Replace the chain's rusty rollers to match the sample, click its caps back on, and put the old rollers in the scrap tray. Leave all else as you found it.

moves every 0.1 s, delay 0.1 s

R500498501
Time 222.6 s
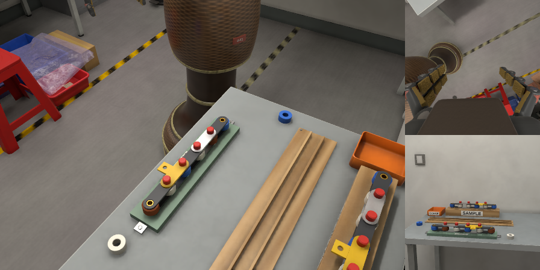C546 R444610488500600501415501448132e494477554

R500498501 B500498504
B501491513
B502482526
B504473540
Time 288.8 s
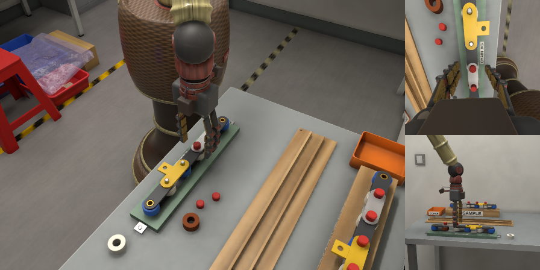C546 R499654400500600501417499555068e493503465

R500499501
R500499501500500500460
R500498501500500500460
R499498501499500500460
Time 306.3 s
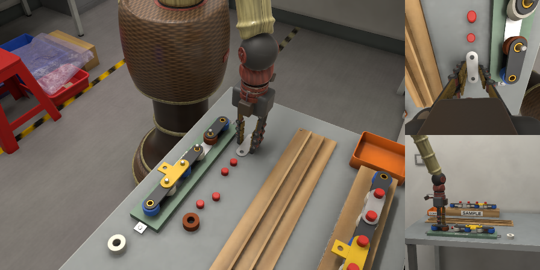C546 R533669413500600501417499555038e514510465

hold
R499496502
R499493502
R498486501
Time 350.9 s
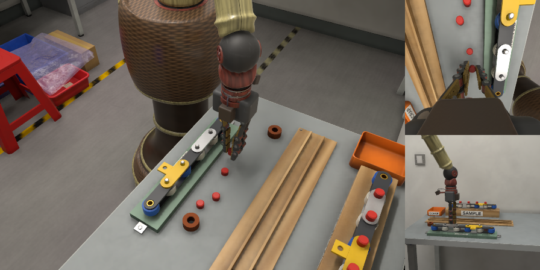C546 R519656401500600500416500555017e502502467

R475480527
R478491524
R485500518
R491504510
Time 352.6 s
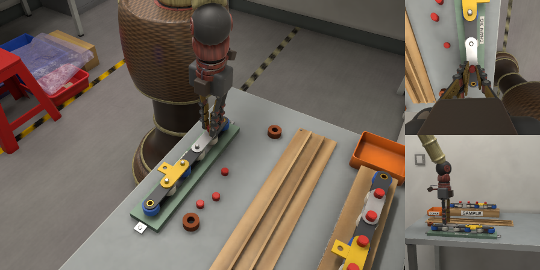C546 R508653413500600501416499555017e497498473

R499503501
R500503501
R500500501
hold
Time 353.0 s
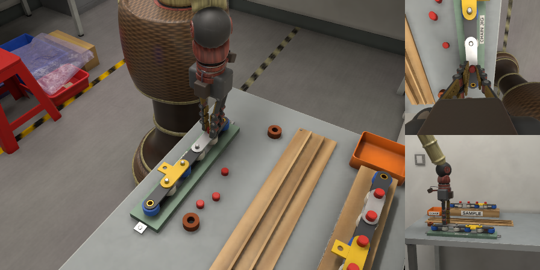C546 R508654413500600501416499555017e498499472

hold
R500502501
R500505501
R500508501
R500511501
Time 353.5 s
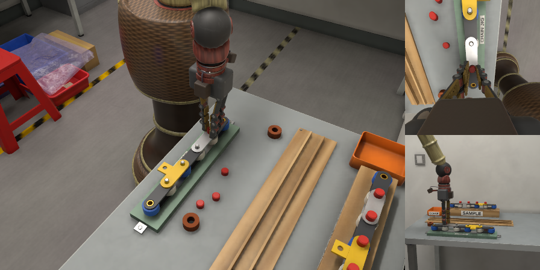C546 R508654413500600501416499555017e498499471

hold
R500509501
R500503501
R500498502
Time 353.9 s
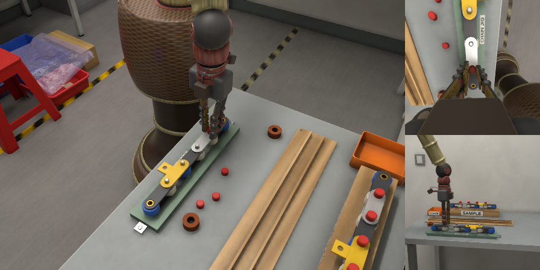C546 R508655413500600501416499555017e498500471

R500497502
hold
hold
R500496501500500500516
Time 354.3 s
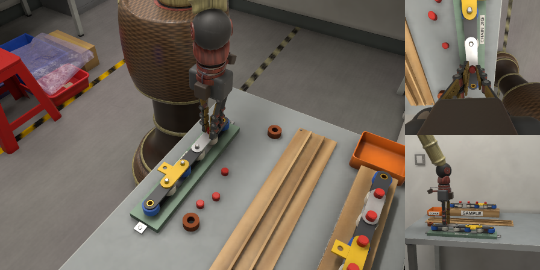C546 R508655413500600501416499555017e498499472

hold
hold
hold
hold
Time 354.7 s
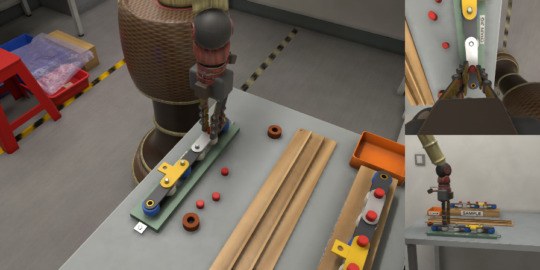C546 R508654413499600501416499555026e498499472

R499499501
R499499501
hold
R500497501
R500494501
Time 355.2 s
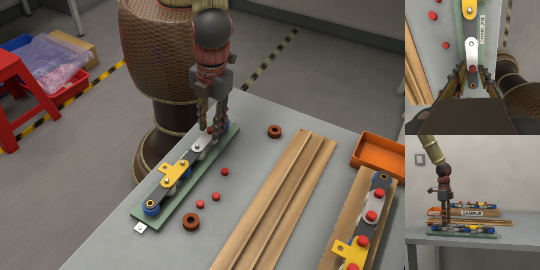C546 R508655413499600501416499555033e498499472

R499489501
R499485501
R501483496
R505483487
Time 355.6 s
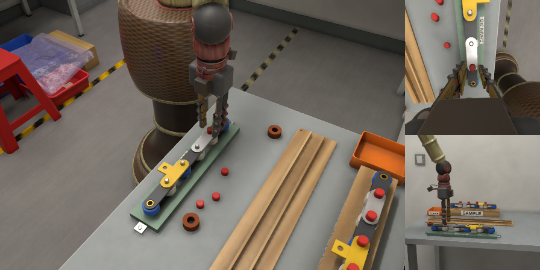C546 R508650413500600501416499555033e497496474

R510489474
R514501463
R515514460
R513523463
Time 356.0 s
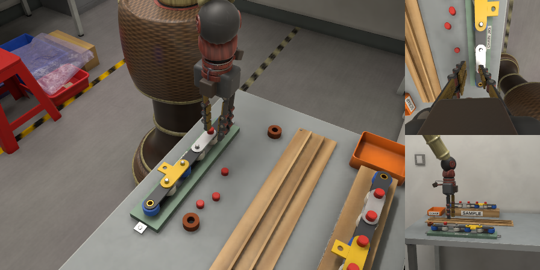C546 R513649400499600501416499555033e500502466

R509527474
R506526485
R503521494
R501514499
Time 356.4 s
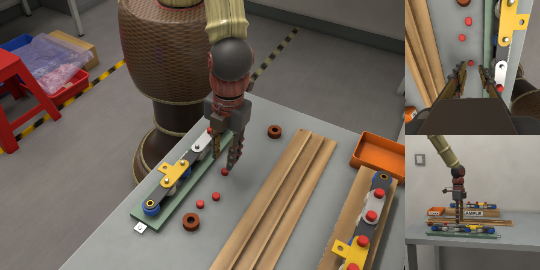C546 R516660390499600502416498555033e503513457

R499507501
hold
hold
R500498501
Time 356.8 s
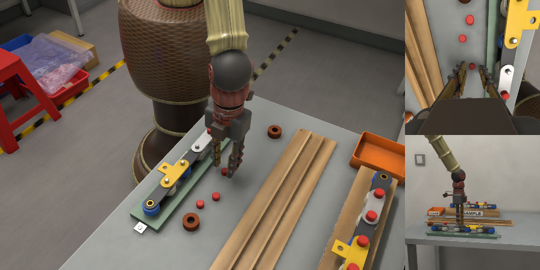C546 R516664390499600501416499555033e503514456

hold
hold
R500503501
R500508501
R500511501
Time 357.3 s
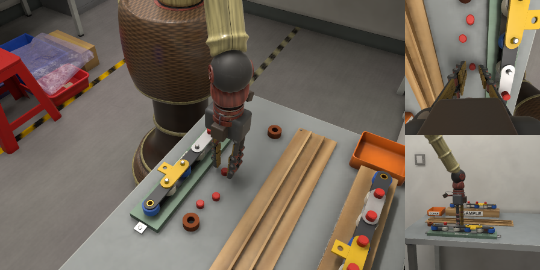C546 R517666390499600501416499555033e503515455

R500509501
R499504502
hold
hold
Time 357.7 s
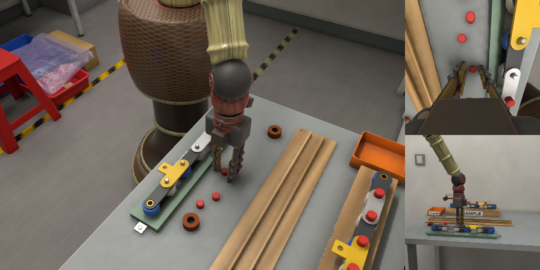C546 R517668390499600501416499555033e503517454

hold
R500499501500500500475
hold
R500498501
hold
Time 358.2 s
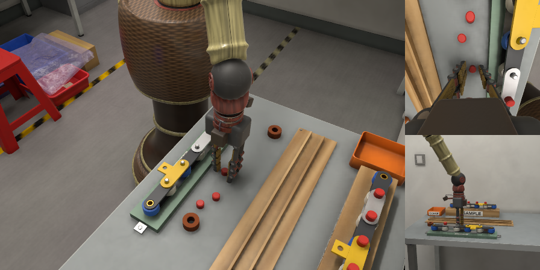C546 R517669390499600501416499555033e503517454

hold
hold
hold
hold
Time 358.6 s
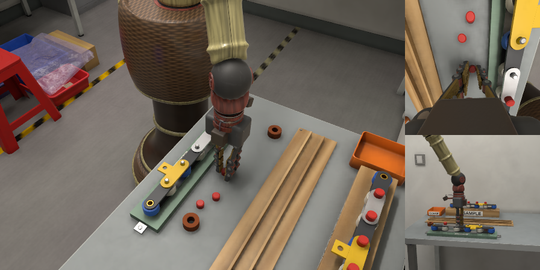C546 R517668390499600501416499555018e503517454

hold
hold
hold
R499496501
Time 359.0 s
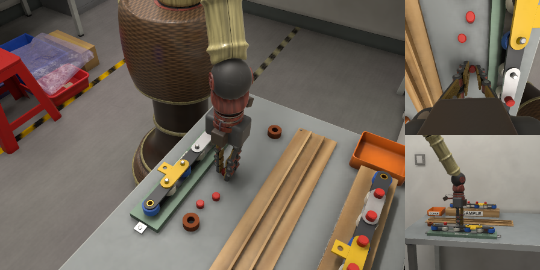C546 R517668390499600501416499555017e503517454

R499492501
R498484502
R495477504
R487469508
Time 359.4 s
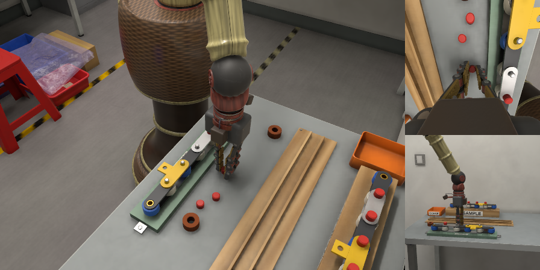C546 R516664390499600501416499555017e502513457

R479464513
R473465516
R470472518
R473484517
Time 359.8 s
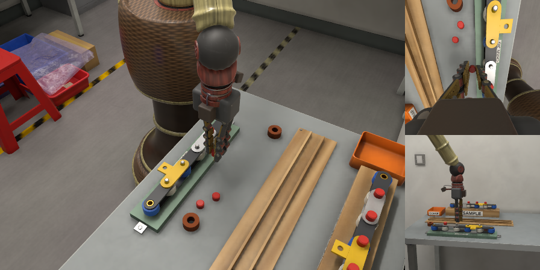C546 R507651395500600500416500555017e496502466

R478496514
R486504509
R494506504500500500500
hold
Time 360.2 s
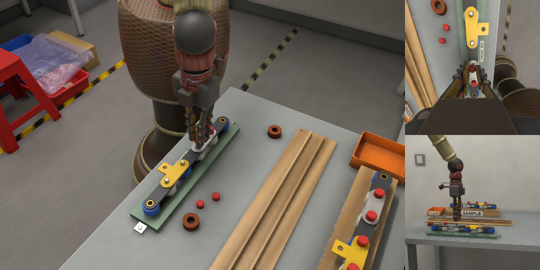C546 R499650400500600501416499555017e493501467

R500500501
hold
hold
R499498501
hold
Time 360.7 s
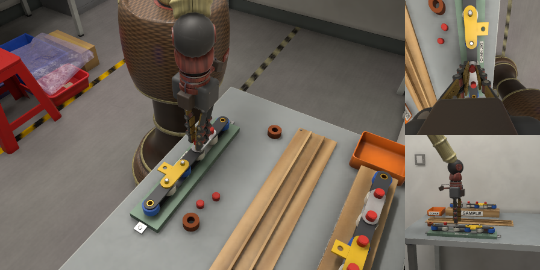C546 R499651400500600501416499555017e493501467

hold
R500500501
R499503502
R499503502
R499502501
R500501501
